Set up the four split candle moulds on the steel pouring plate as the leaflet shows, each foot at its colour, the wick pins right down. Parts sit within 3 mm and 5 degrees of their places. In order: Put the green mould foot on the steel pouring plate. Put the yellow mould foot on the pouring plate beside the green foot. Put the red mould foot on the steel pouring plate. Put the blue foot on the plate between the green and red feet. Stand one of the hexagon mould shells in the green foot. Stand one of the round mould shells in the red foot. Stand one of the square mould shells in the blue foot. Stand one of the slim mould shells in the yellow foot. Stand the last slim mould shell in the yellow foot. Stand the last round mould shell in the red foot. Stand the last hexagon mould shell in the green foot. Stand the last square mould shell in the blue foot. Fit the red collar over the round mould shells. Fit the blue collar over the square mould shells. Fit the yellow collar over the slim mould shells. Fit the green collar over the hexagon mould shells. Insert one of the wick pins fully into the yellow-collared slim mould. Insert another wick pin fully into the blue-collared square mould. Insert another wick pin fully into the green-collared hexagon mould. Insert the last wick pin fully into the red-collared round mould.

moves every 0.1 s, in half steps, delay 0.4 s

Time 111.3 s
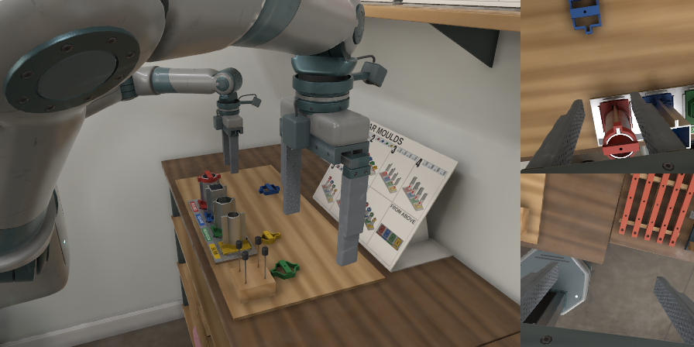C524 R517579371500600500541500409128e471500300 L481633554499600499533499406062e398568572

L576548539504500497500
L558540530
L532524519
L514510508
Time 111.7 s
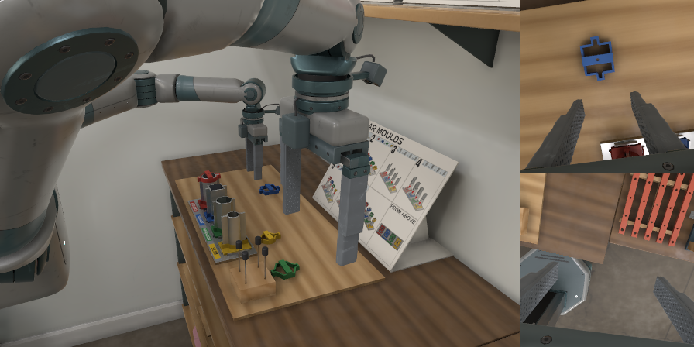C524 R517579371500600500541500409128e471501299 L498644563499600499533499406062e413572566

hold
hold
hold
L498520500
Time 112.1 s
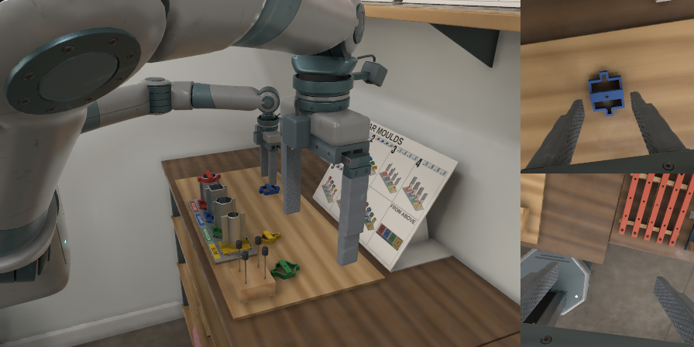C524 R517579371500600500541500409128e471501299 L506649567500600500533500406062e421575562

L498538498500502500500
L498548498
L500540498e505516493
L498524498
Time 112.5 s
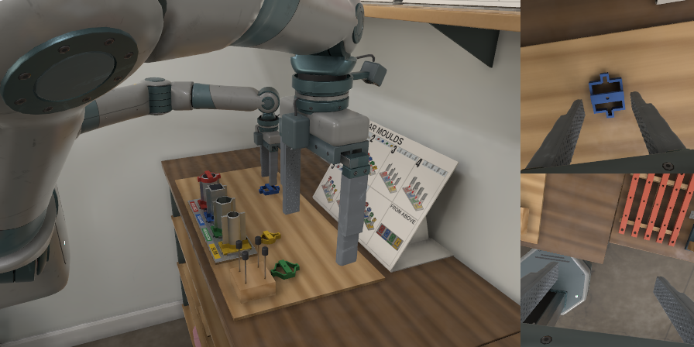C524 R516579371500600500541500409128e471501299 L506651567500600500533500406062e421576562

L498510498
hold
hold
hold
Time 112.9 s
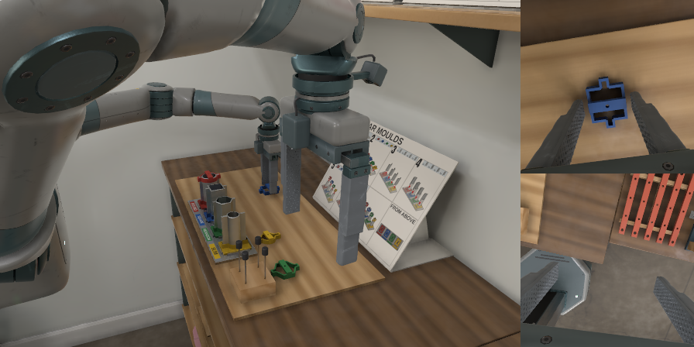C524 R517579371500600500541500409128e471500299 L506658567500600500532500405062e421579561

L498498500500500498477
hold
hold
hold
L493482493
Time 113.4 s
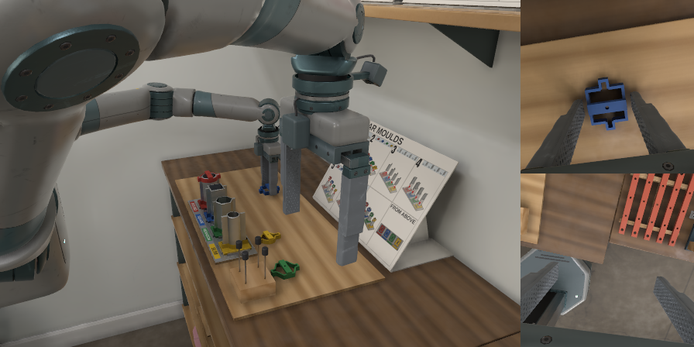C524 R516579371500600500541500409128e471500299 L506658567500600500532500405048e421579562

L485456484
L470432467
L450420448
L435420431500500502500
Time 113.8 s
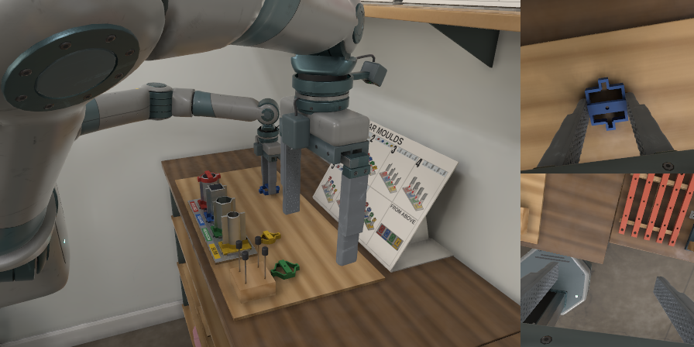C524 R517579371500600500541500409128e471500299 L505657566501600500532500405048e421579562

L427424422e454462525
Re503498506 L424428418e455464520
L421434415e455468518
Re505504505 L419438413e460472515
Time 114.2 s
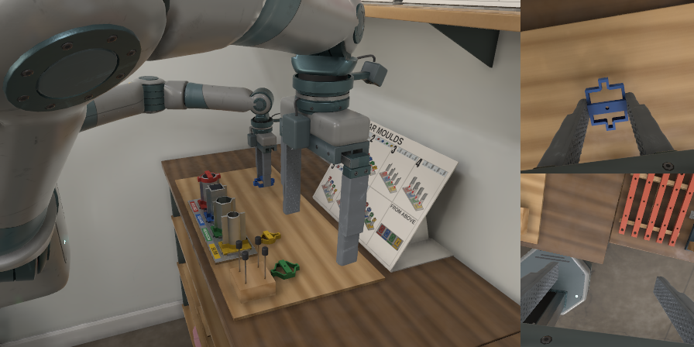C524 R516579371500600500541500409128e471500299 L497643557501600501532501405048e413573566

L419440411
L419450413
L422460417
L432486429
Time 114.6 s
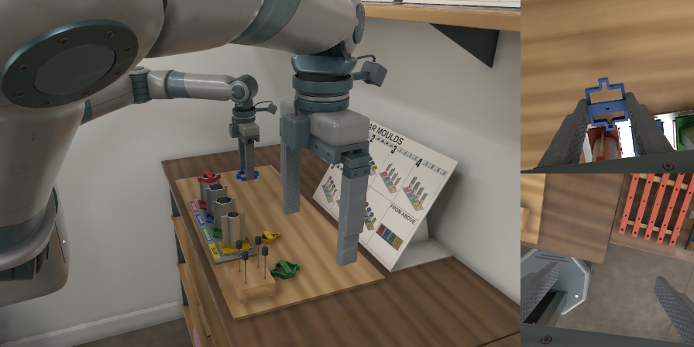C524 R516579371500600500541500409128e471500300 L485633544501600501532501405048e404567570

L452514450
L472526470
hold
L495506495
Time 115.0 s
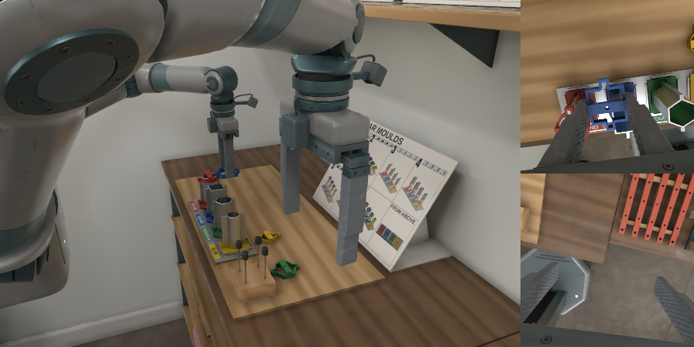C524 R516579371500600500541500409128e471501299 L470626528501600501532501405048e398564572

hold
hold
hold
L492502491
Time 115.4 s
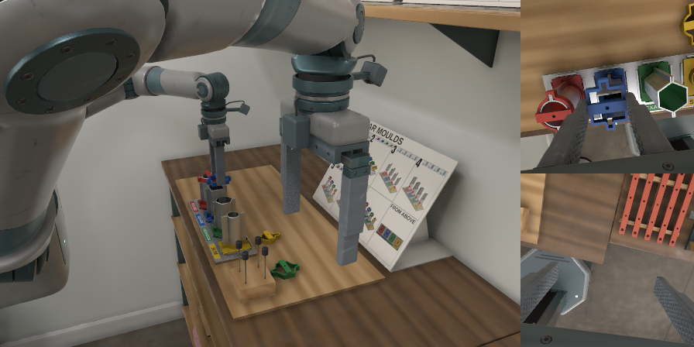C524 R517579371500600500541500409128e471501300 L468630525500600500532500405048e398566572

L487508486498500500500
L487510486
L490512492
L495514495
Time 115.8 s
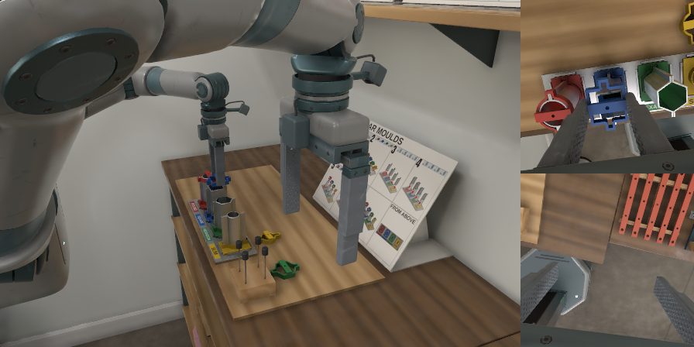C524 R516579371500600500541500409128e471501299 L468630525500600500532500405048e397566572

L497518496
L498518498e502504500
L498518498
hold
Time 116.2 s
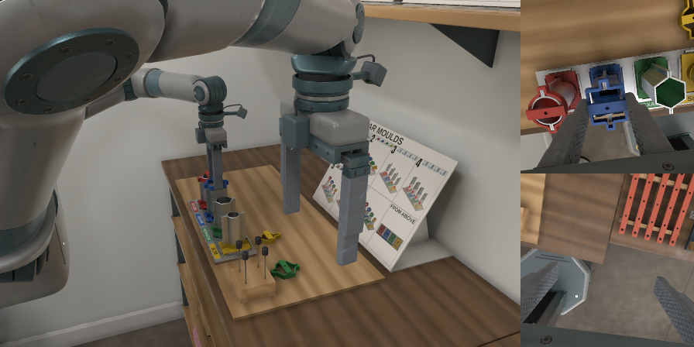C524 R516579371500600500541500409128e471501299 L467633523500600499532500405048e397567572

hold
hold
L498502500500500500510
L498500500500500500508
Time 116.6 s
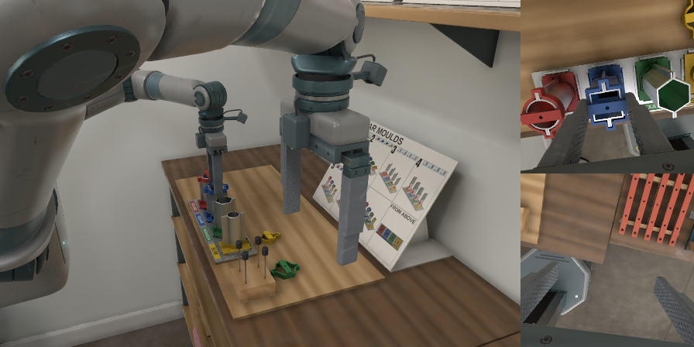C524 R516579371500600500541500409128e471500299 L466635523500600500532500405048e397568572

hold
hold
L498480498
L498448498
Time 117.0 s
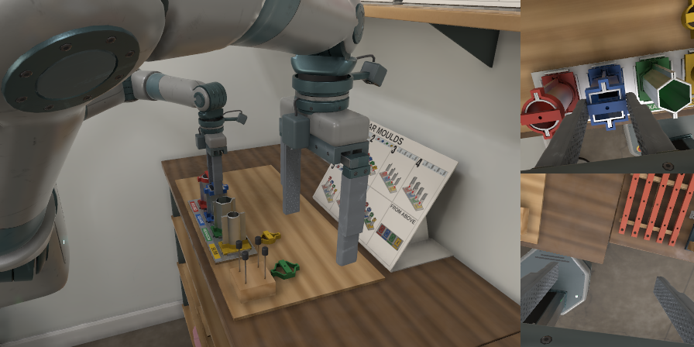C524 R516579371500600500541500409128e472500299 L466636523500600500532500405058e397568572

L505422493
L517414483
L538436465500498500500
L563472446500496500500e585480466
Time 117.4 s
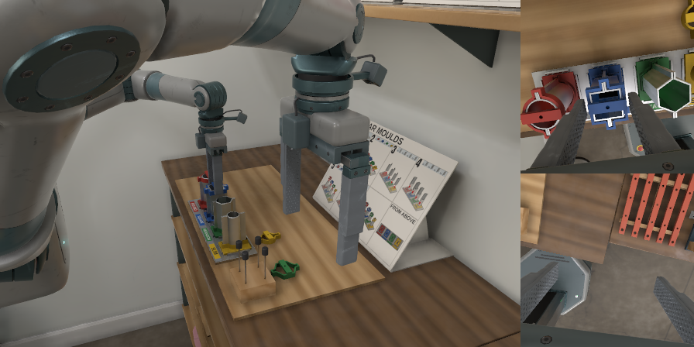C524 R516579371500600500541500409128e471500299 L466632523500600500532500405056e397566572

L581512430500496500500e604496457
L590540423500494500500e611512449
L589558421e610522444
L587568421502494498500
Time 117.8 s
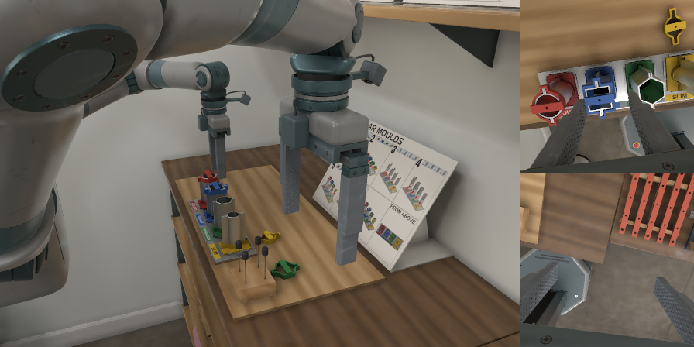C524 R516579371500600500541500409128e471500300 L475621516500600500534500406056e405561569

L582576426
L579584431500496498500
L565586443500496498500
L544580462
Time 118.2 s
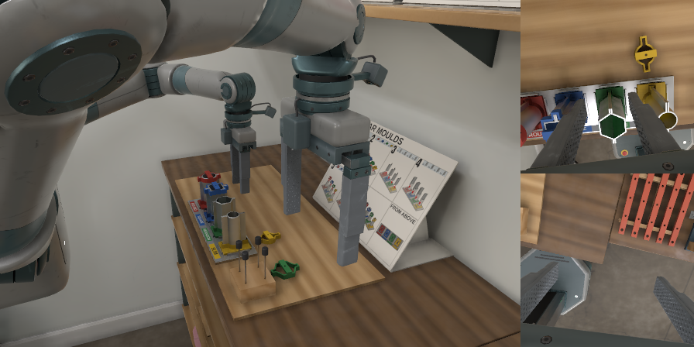C524 R517579371500600500541500409128e471501300 L489630504499600500536500407056e425564559

L523560480
L507532493
hold
hold
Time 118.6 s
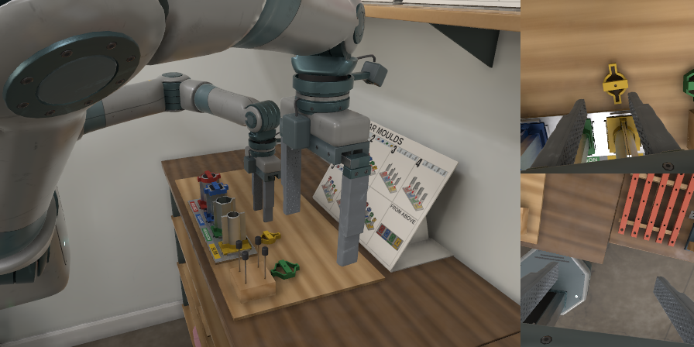C524 R517579371500600500541500409128e471501299 L502645493499600500539501408056e439572549

L498500502
hold
hold
hold
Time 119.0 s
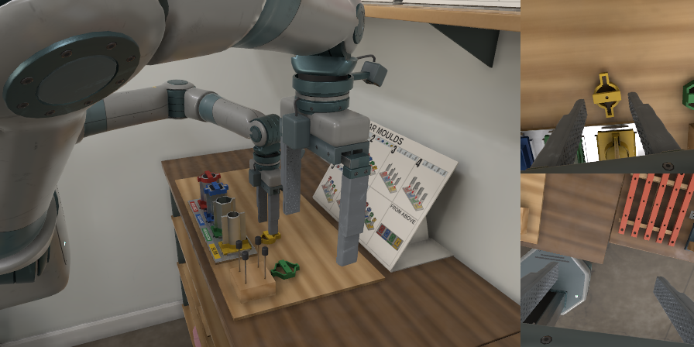C524 R516579371500600500541500409128e471501299 L503649492500600500539500408056e440575548

L496498503
hold
L498498502
hold
hold
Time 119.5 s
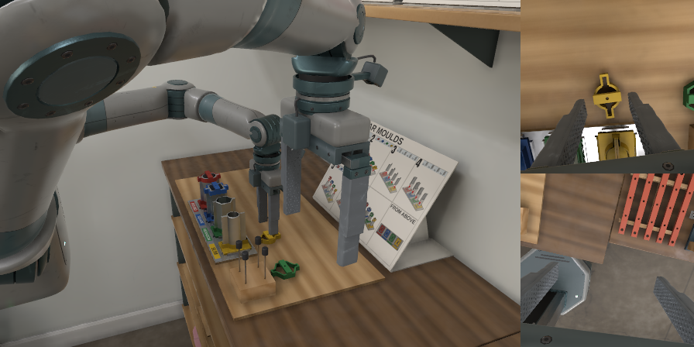C524 R517579371500600500541500409128e471501299 L503649492500600500539500408056e439575549

hold
L496518501500500500497
L496538499
L496548499
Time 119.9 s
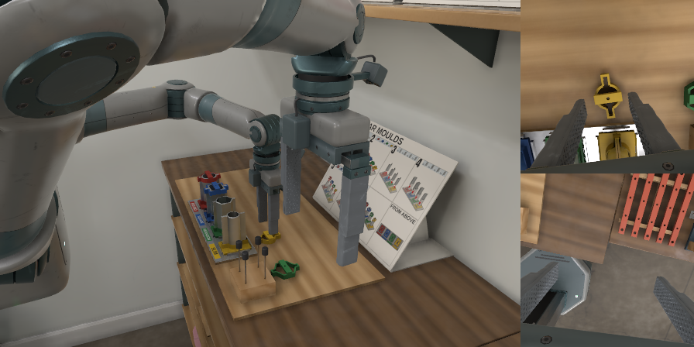C524 R517579371500600500541500409128e471501299 L503649493500600500539500408056e439575549

L498542500
L498526500500500498500
L498510500
hold
